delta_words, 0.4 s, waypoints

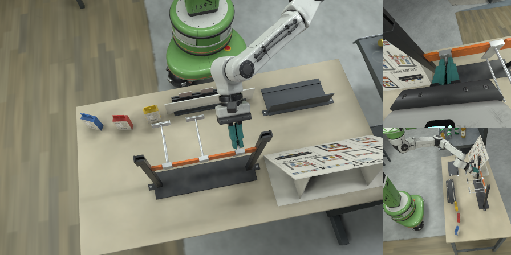R 99 841 292, 14 60 -79, -98 0 -18, 8. Base. Camera 1842, -4 92 38, 100 5 0

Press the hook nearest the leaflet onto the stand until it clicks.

R up 1 near 1 tipaway 0 open 16 B500500500
